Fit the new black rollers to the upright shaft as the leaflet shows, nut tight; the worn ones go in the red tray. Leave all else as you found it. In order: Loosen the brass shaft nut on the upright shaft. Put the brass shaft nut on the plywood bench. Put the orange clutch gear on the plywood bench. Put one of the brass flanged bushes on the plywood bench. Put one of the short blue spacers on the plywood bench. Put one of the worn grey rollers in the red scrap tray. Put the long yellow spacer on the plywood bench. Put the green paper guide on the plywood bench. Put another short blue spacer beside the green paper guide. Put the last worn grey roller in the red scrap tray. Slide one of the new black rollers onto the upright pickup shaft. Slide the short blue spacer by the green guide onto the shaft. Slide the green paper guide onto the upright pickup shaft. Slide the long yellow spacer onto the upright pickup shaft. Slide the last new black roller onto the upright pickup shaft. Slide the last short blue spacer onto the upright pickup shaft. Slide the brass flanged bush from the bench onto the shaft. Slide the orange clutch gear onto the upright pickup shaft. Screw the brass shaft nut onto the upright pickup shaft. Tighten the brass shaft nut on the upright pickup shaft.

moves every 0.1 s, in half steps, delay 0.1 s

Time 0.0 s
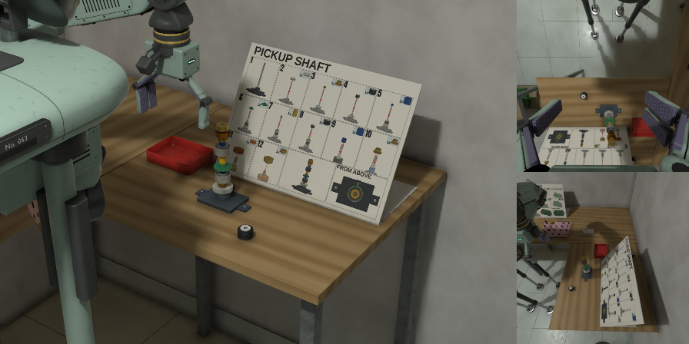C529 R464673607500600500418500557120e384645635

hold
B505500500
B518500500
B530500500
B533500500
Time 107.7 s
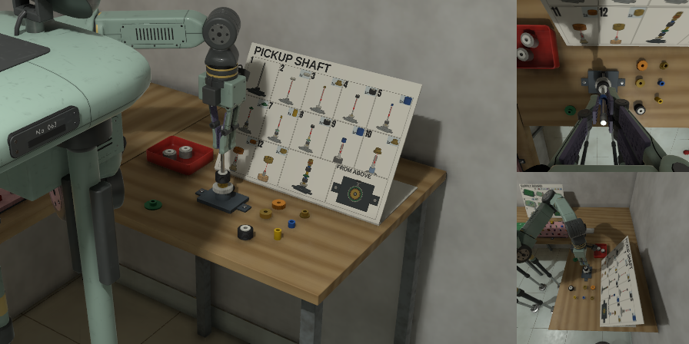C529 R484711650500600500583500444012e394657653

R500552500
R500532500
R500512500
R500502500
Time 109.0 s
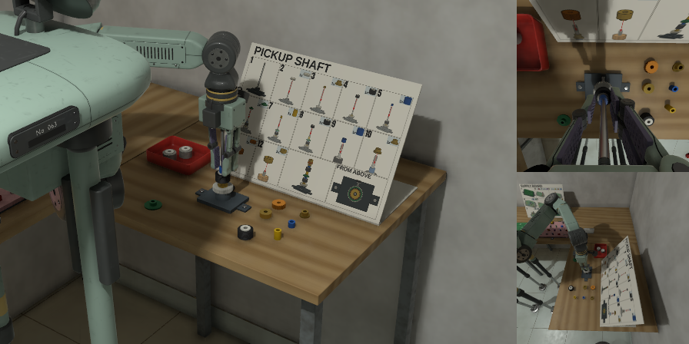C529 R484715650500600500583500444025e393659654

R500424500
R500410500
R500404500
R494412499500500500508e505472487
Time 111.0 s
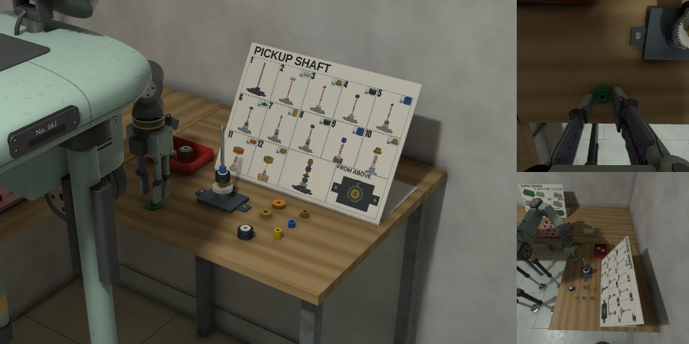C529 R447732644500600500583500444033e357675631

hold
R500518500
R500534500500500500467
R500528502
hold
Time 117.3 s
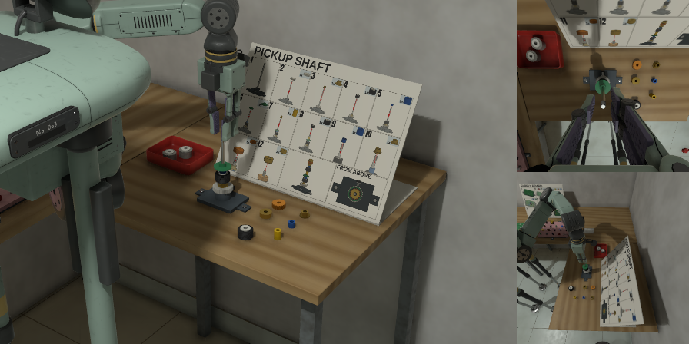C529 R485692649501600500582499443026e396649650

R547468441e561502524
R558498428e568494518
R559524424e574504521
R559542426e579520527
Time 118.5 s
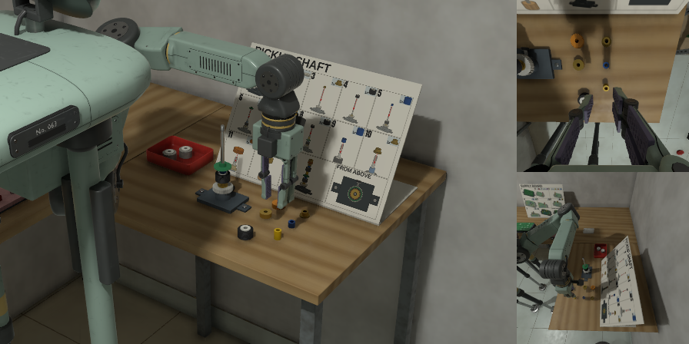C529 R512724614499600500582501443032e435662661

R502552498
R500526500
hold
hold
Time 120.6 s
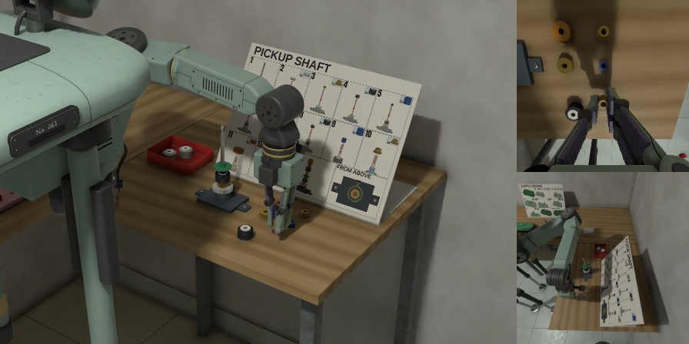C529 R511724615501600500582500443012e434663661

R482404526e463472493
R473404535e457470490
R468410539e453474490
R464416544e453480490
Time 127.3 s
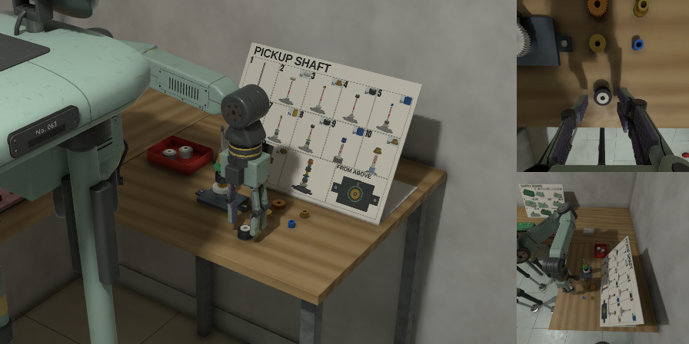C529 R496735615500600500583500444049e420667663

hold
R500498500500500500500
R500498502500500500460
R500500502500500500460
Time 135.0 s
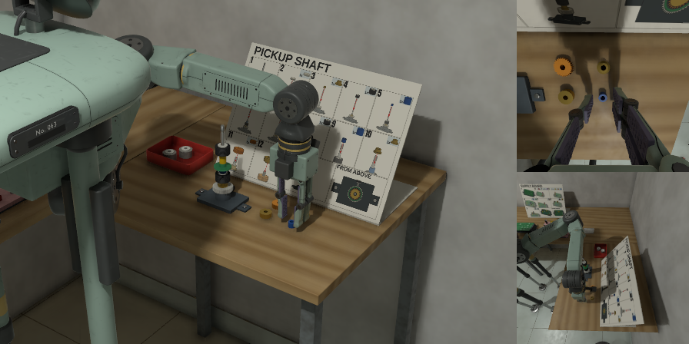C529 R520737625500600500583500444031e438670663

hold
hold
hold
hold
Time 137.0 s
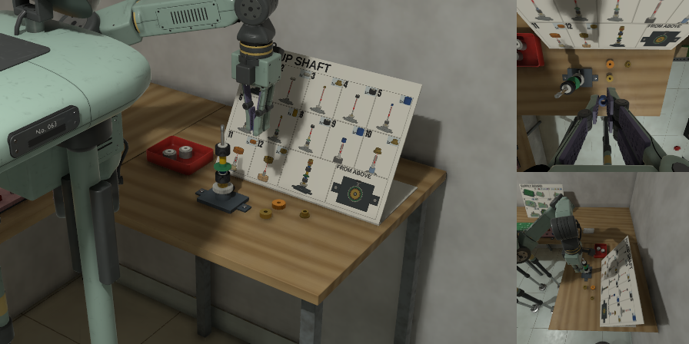C529 R497687641501600500583499444012e412654657

R423496553
R443518539e441516489
R464530525e455502486
R485522511e475494488
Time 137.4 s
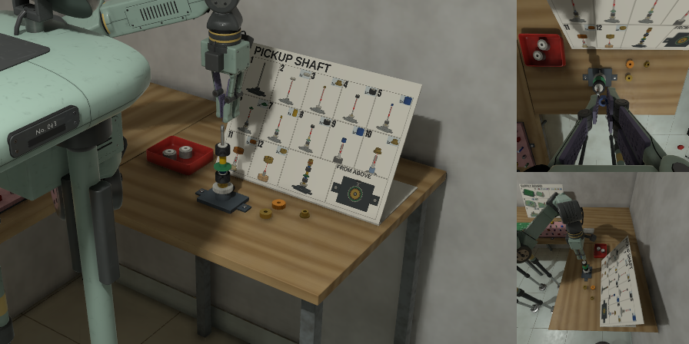C529 R485690649500600500583500444012e399657655

hold
R500500500
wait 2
R500504500
R500508500
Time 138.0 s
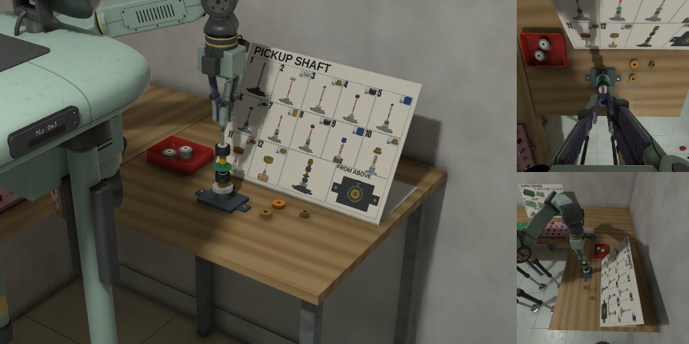C529 R484691650500600500583500444012e398656654

R500514500
R500518498
R500514498
hold
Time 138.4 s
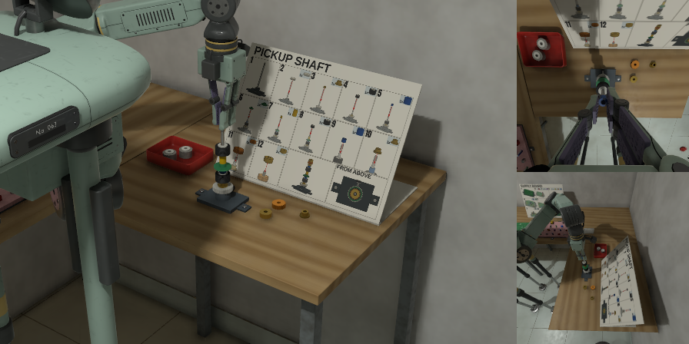C529 R484694650500600500583500444012e397657654

hold
hold
R500524500
R500546500
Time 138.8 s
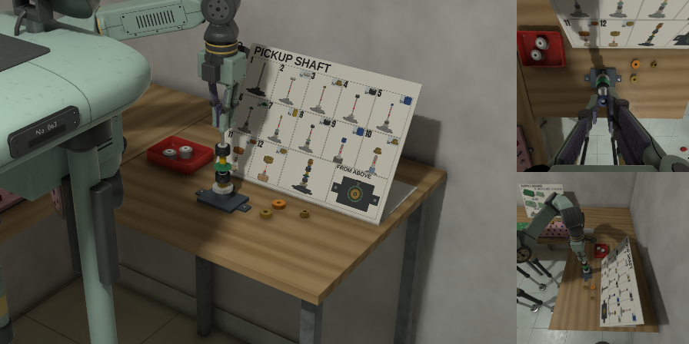C529 R484696650500600500583500444013e397658655

R500550500
R500560502
R500548500
hold
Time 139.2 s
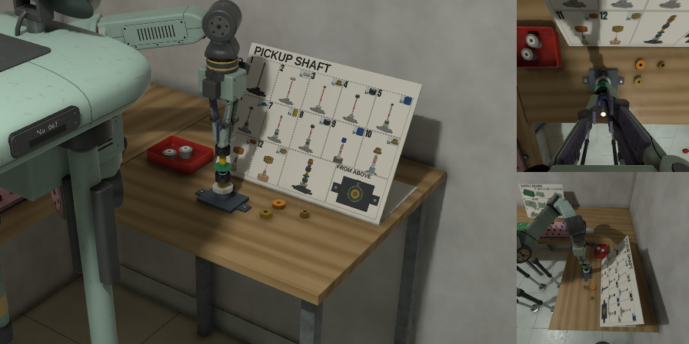C529 R484704650500600500583500444012e396662656

R500498500
hold
R500498500500500500512
hold
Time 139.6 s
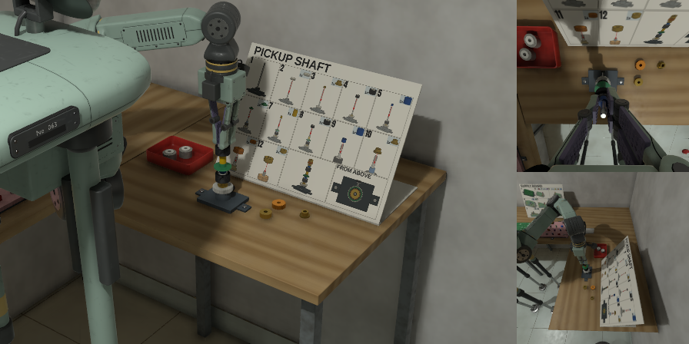C529 R484703650500600500583500444014e396662655

R500500500
hold
R500498500
R500484500
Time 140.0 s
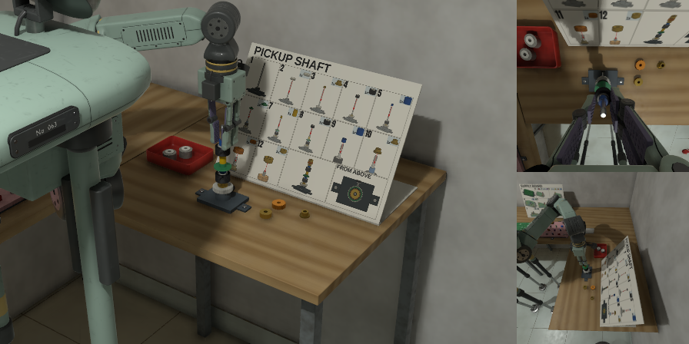C529 R484703650500600500583500444025e396662655

R500466500
R500450500
R506440499500502500507
R529444491
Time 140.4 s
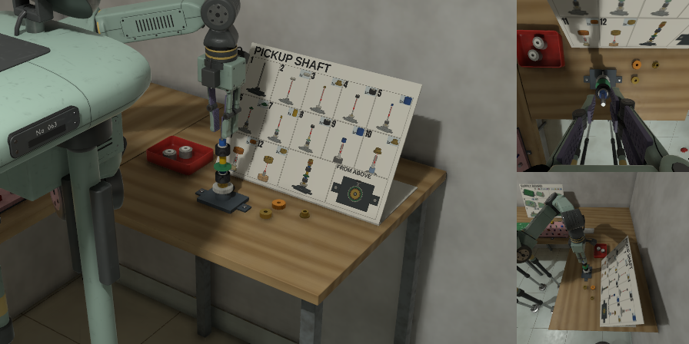C529 R485692650500600500582500443028e397657654

R558456480500500500500
R582482472
R592510469
R592536471e586502516
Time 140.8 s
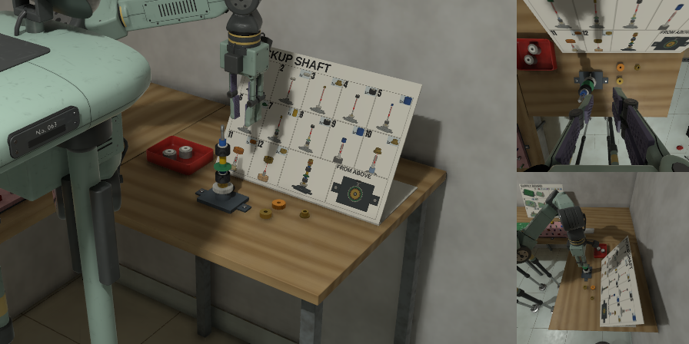C529 R500689644500600500582500443032e413650655

R586554474
R578568475
R572576477
R562584480
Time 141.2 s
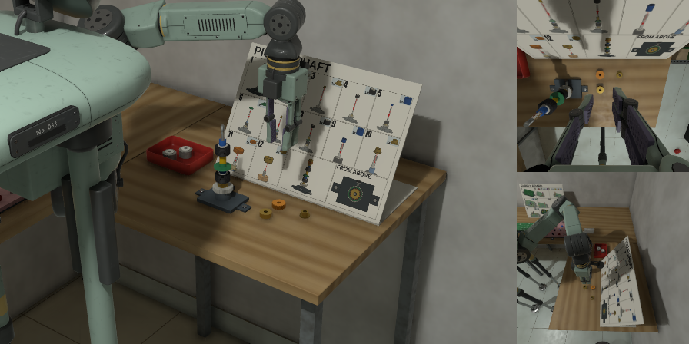C529 R517702639499600500582501443032e430654658

R553590483
R539596486
R527598489
R516588495
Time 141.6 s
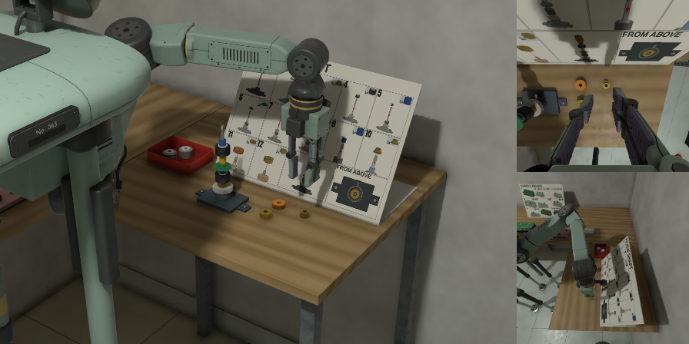C529 R527725635499600500582501443032e440661660

R506566499
R500540500
R498518500
hold
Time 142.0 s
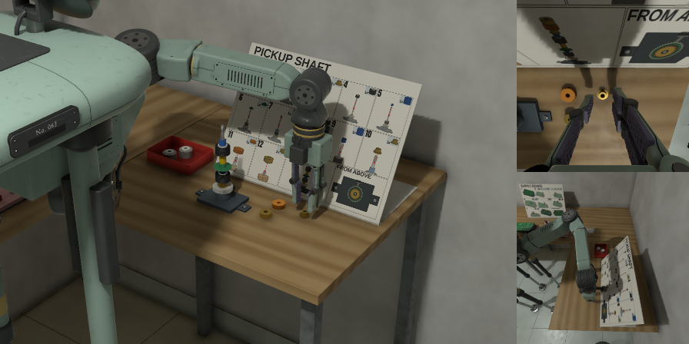C529 R527732635500600500582500443032e441666662

R500500500
hold
hold
R500520500
R500536500500500500468
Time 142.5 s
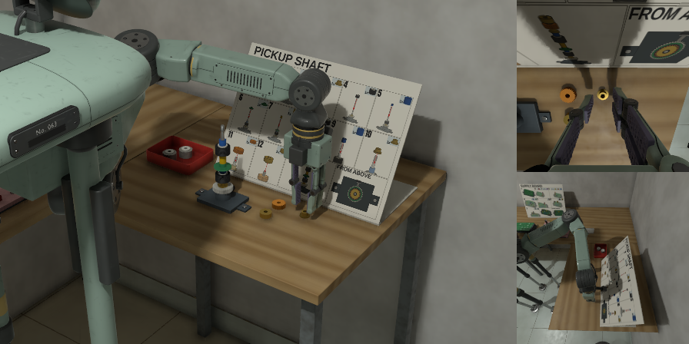C529 R527733635500600500582500443032e441666662

R500530500
hold
hold
hold
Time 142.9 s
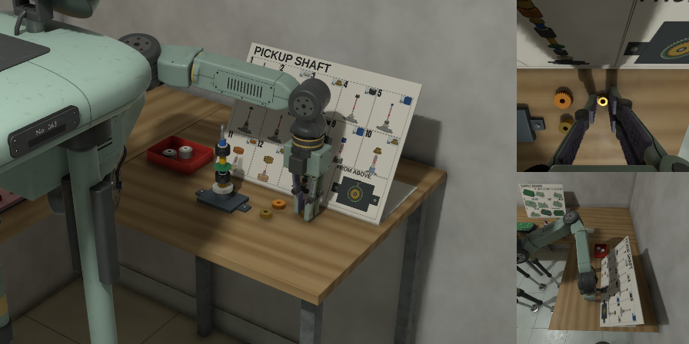C529 R527737635500600500582500443014e441668662

hold
hold
hold
R500496500
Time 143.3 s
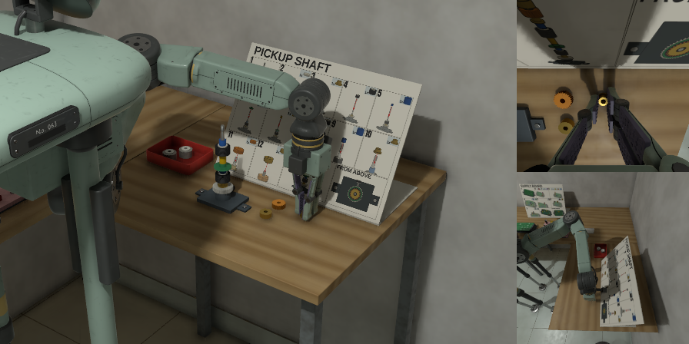C529 R527737635500600500582500443012e441668662

R500474500e498492498
R498446500e494482497
R490422503
R483406508
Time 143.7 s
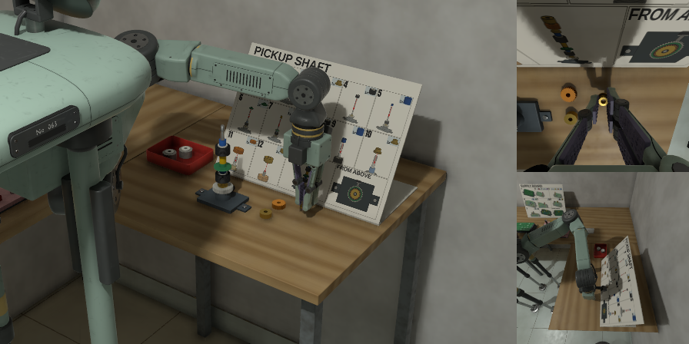C529 R526727635500600500582500443012e439664661

R471402511
R461404512
R451408515
R445414517
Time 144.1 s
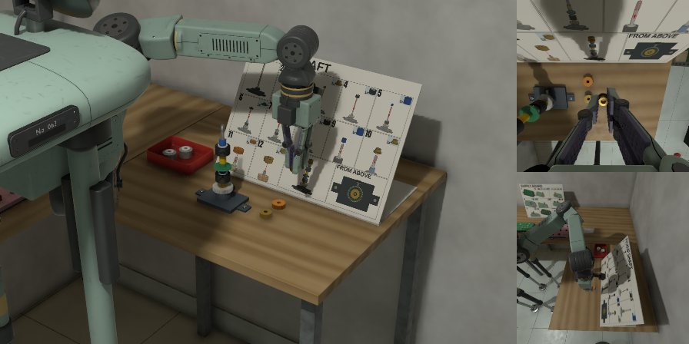C529 R517704639501600500582499443012e430655659

R438418522
R434426522
R426436525e435490488
R416448528e427500489
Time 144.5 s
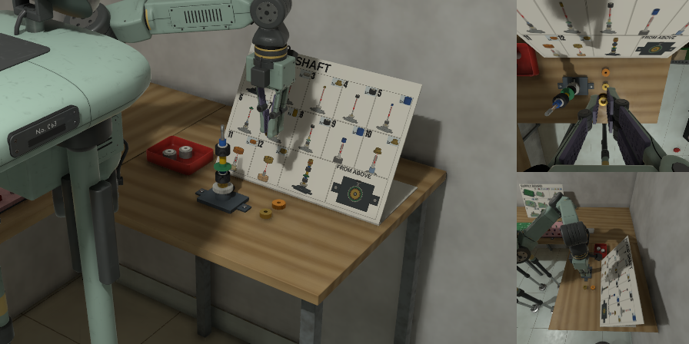C529 R502688644501600500582499443012e417650656

R408472529
R410496528
R432520522
R459532514
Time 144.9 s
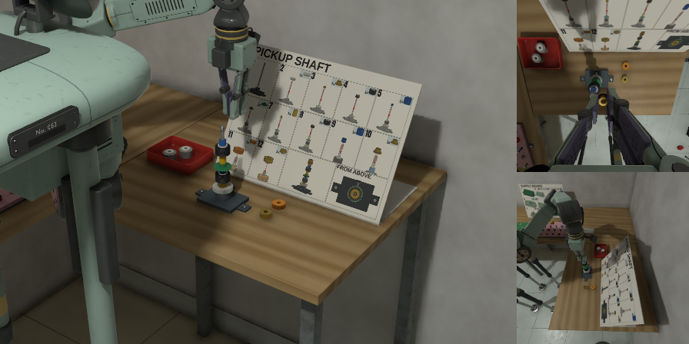C529 R485688649501600500582499443012e400653654

R481524508
R494508503
hold
hold
R500504502
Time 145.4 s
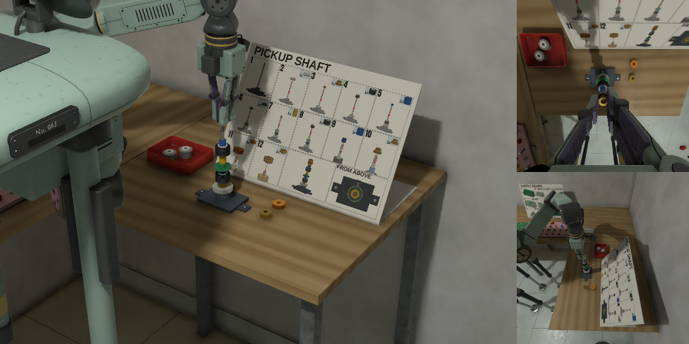C529 R484690650500600500582500443012e397655654

R500508502
R500514500
R500518500
R500512500
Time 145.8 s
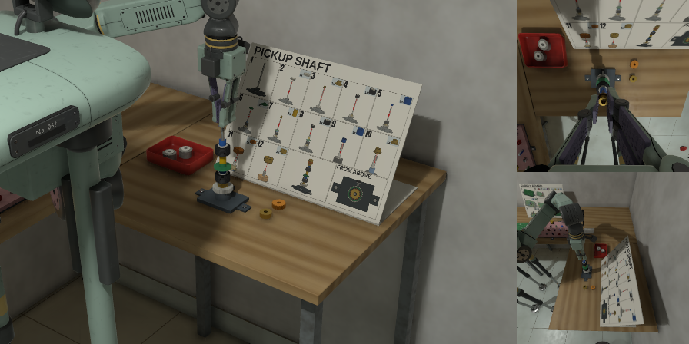C529 R484692650500600500582500443012e397656654

hold
R502500500
hold
R500504500
R500518500
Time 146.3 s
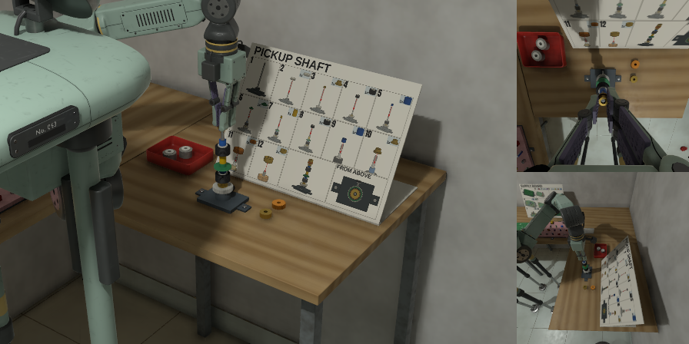C529 R484694650500600500582500443012e397657654

R500530500
R500530502
R500538502
R500538502
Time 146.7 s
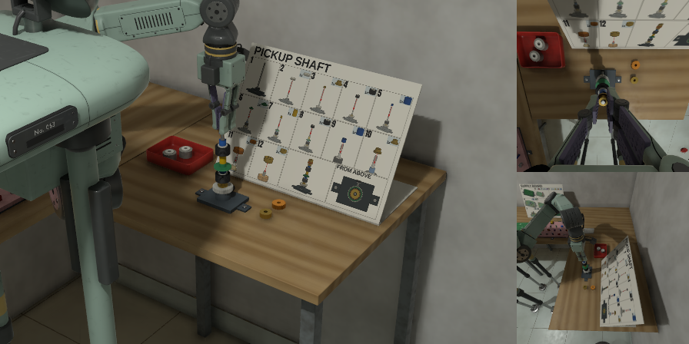C529 R484695650501600501583500443012e396658654

hold
R504500504500500500500
hold
hold
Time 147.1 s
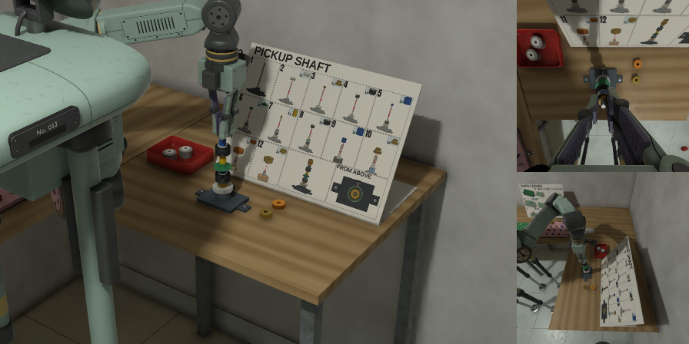C529 R484696650500600500582500443012e397658654

hold
hold
R502504504502492498500
R502508504500484498500
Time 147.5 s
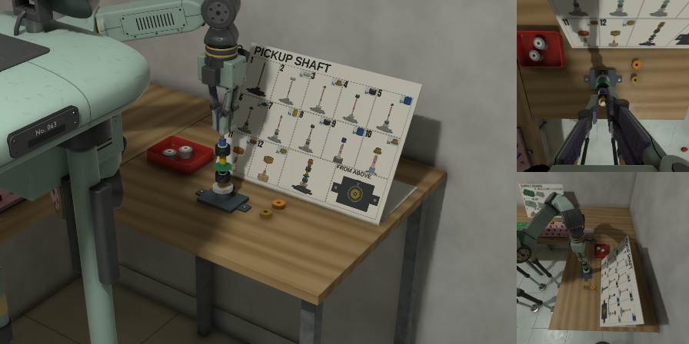C529 R484696650500600500584500445012e396657654

R502512504500482498500
R504512504502480498500
R504512504502480498500
R504510504502482500500
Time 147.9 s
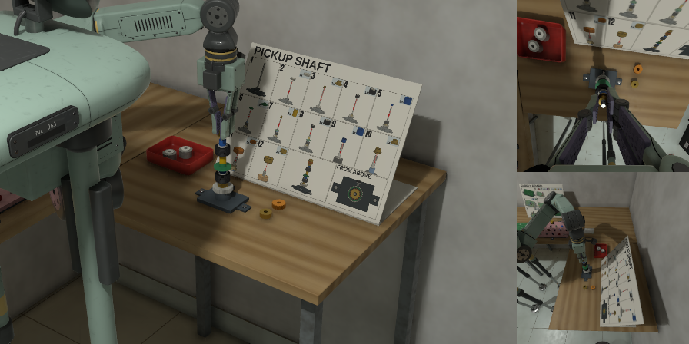C529 R484699650501600500591499459012e395657653

R504508504500484500500
R504506504500488500500
hold
R504502504502498498500
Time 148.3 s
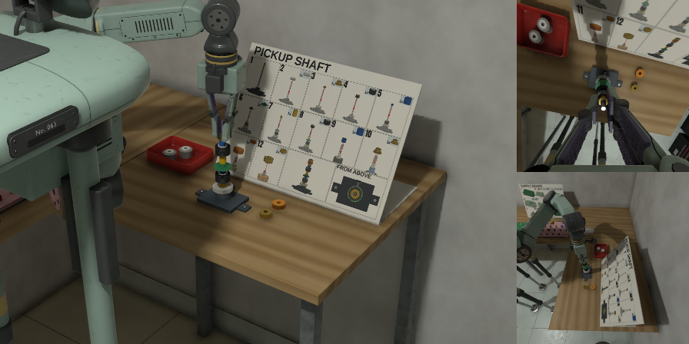C529 R484700650500600500594500465012e395656653

hold
hold
R504500504502500498512
hold
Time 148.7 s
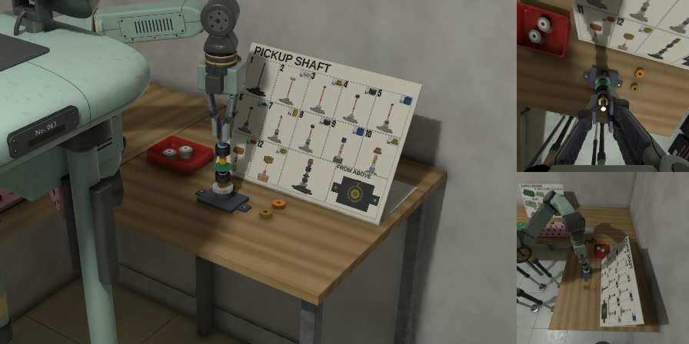C529 R484700650501600500594499465014e395656653

hold
R500500502500500500500
R500494500
R500470498500508500500
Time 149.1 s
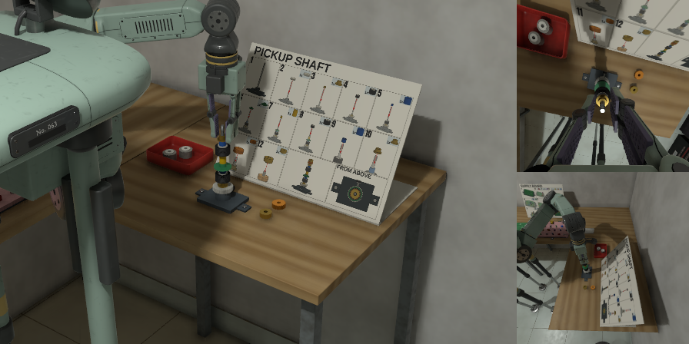C529 R484699650501600500594499465024e395656653

R506444497500516500519
R532440495500514500500
R563454490500510500500
R585486486500508500500
